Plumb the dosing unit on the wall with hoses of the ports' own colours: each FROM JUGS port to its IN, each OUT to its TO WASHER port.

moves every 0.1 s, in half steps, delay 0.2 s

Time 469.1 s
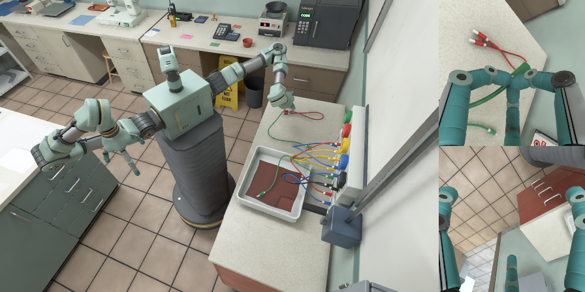C552 R401672375500600500600500507142t500418647i571541647m429541647e342650367 L584733504549566557543425551002t500506629i509496633m491496633e563675538

L498496501
hold
hold
L499496502
L499496502499500502500
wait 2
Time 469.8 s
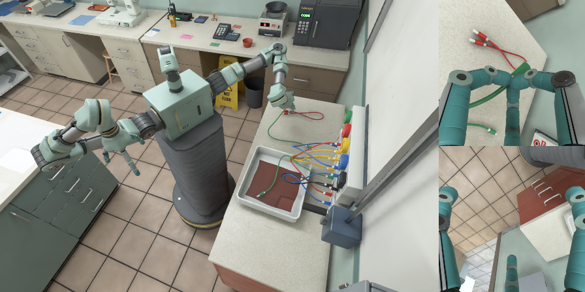C552 R401672375500600500600500507142t500418647i571541647m429541647e342650367 L584733504549566557543425551002t500506629i509496633m491496633e563675538

hold
L499496502
L499496502498502499500
hold
hold
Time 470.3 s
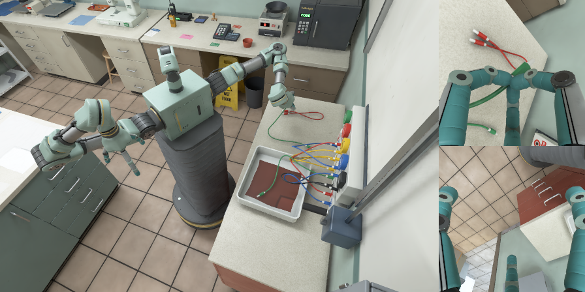C552 R401672375500600500600500507142t500418647i571541647m429541647e342650367 L584733504548567557543425551002t500506629i509496633m491496633e563675538

L498496501500500500500
hold
hold
hold
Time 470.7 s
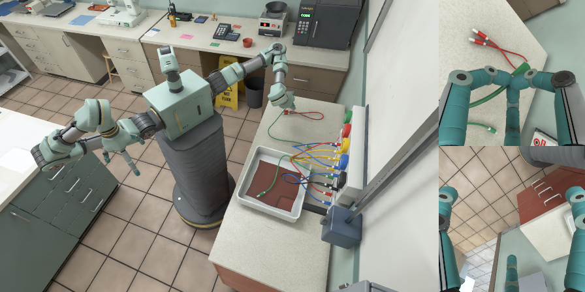C552 R401672375500600500600500507142t500418647i571541647m429541647e342650367 L585733504549567556544426551002t500506629i509496633m491496633e562676539

L499498504
L499496504
hold
L499496502
hold
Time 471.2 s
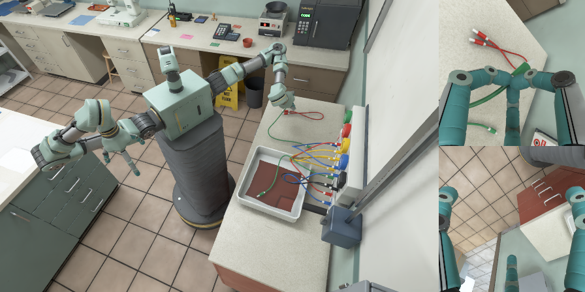C552 R401672375500600500600500507142t500418647i571541647m429541647e342650367 L585733504548567556543426551002t500506629i509496633m491496633e562676539

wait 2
L500492500498506501500
L503486497493514504500
L509476490489524509500
L513466483485534514500
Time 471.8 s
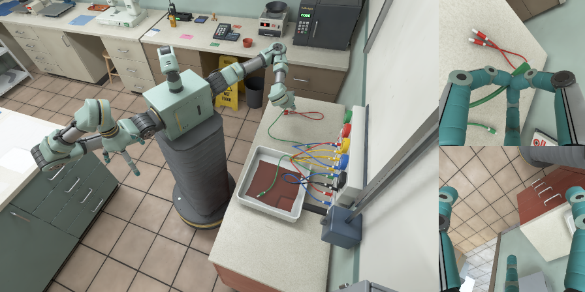C552 R401672375500600500600500507142t500418647i571541647m429541647e342650367 L585733504549567556544426551002t500506629i509496633m491496633e562676539

L519456477483546522500
L522446473481558528500
L522434469483572530500
L518426468487584532500
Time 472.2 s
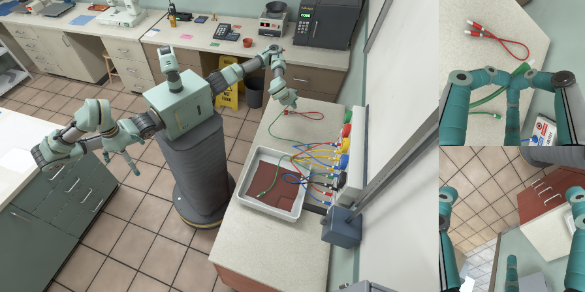C552 R401672375500600500600500507142t500418647i571541647m429541647e342650367 L587729501551574543557433547002t500506629i509496633m491496633e559682546

L508418467492592529500
L497416468495598524500
L481416472498600514500m512505491
L470418475500600506500t500495497m510505493
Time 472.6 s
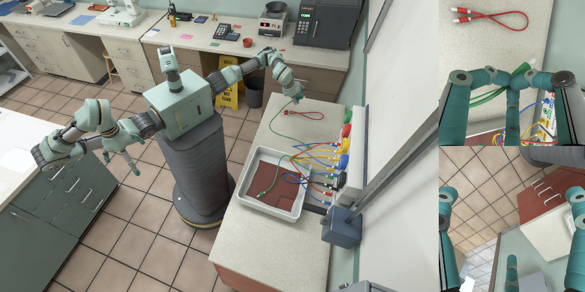C552 R401672375500600500600500507142t500418647i571541647m429541647e342650367 L591719495549586515583449523001t500506629i509496633m491497633e554689553

L469428472501592498500t500501503i499501501m501500502
L476448476499566496500t500498503i496502501m503501502
Li497502500
Lt500499499i495503496m505502496
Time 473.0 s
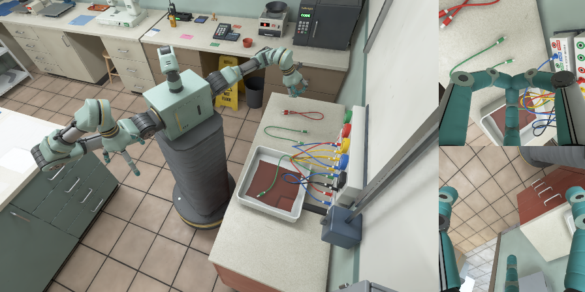C552 R401672375500600500600500507142t500418647i571541647m429541647e342650367 L587706490544589488586454477000t500507631i506496633m493497632e553691555

L498496499500504500500t500495496i490506492m510506492
Lt500497498i494504495m506503495
L498498501t500497499
hold
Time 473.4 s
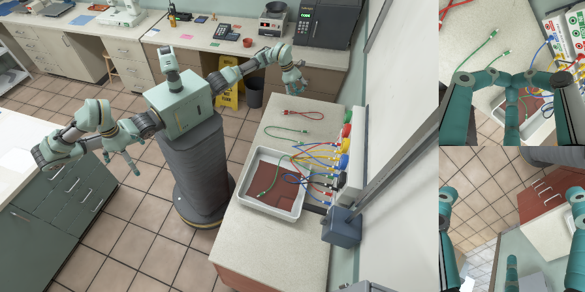C552 R401672375500600500600500507142t500418647i571541647m429541647e342650367 L586703487543588481580453464000t500507632i507496634m493496634e553691555

L498506499t500499499i496502497m504502497
L501518496498502499500t500506500i503498498m497497498
L505546489499504498500t500513501i510494498m490494498
L512576481497506495500t500514502i511493499m489493499
L517610470497508495500t500508500i509495500m491495500e483542516
